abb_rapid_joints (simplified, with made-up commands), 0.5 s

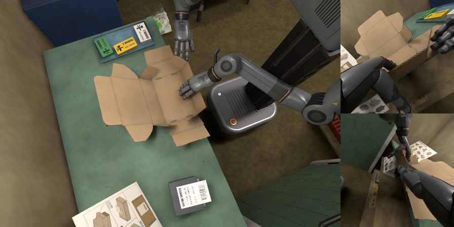R joints -11 43 -11 108 79 -58 -62, 426 -247 809, 8 16 -98, 40 90 18, 27, tips 58 103 74, 33 143 97, 6 150 105, -22 142 99. L joints 12 17 -61 97 -18 -67 73, 468 -26 815, 6 -7 -100, -100 0 -6, 96, tips 17 13 122, 29 -106 123, 6 -109 124, -18 -107 121. Torso joints 742. Base. Camera 698 296 1657, -10 -28 -96, -93 36 -1
T_ROB_R: MoveAbsJ [-10.6,42.7,-11.5,107.7,79.3,-57.6,-62.4], v10, fine, tool0;
T_ROB_R: g_MoveTo 26.7;
T_ROB_R: Set_thumb [57.8,103.3,73.7];
T_ROB_R: Set_index [33.3,142.9,96.5];
T_ROB_R: Set_middle [5.6,150.1,105.2];
T_ROB_R: Set_ring [-21.6,141.9,98.9];
T_ROB_L: MoveAbsJ [11.7,17.4,-60.6,96.7,-18.0,-67.1,72.6], v10, fine, tool0;
T_ROB_L: g_MoveTo 96.0;
T_ROB_L: Set_thumb [16.7,12.8,121.9];
T_ROB_L: Set_index [29.1,-106.1,123.4];
T_ROB_L: Set_middle [5.6,-109.1,123.8];
T_ROB_L: Set_ring [-18.0,-106.6,121.2];
Set_torso [742.1];
Set_base [0.0,0.0,0.0];

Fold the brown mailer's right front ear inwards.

T_ROB_R: MoveAbsJ [8.8,41.9,-20.3,96.8,81.8,-69.9,-68.1], v200, fine, tool0;
T_ROB_R: g_MoveTo 26.8;
T_ROB_R: Set_thumb [57.6,103.4,73.7];
T_ROB_R: Set_index [33.2,142.9,96.6];
T_ROB_R: Set_middle [5.6,153.4,100.1];
T_ROB_R: Set_ring [-21.7,144.3,97.0];
T_ROB_L: MoveAbsJ [12.2,17.2,-59.9,95.5,-14.3,-66.8,71.2], v20, fine, tool0;
T_ROB_L: g_MoveTo 90.9;
T_ROB_L: Set_thumb [16.8,12.4,122.2];
T_ROB_L: Set_index [28.9,-105.9,123.5];
T_ROB_L: Set_middle [5.6,-104.4,126.8];
T_ROB_L: Set_ring [-18.0,-106.0,121.2];
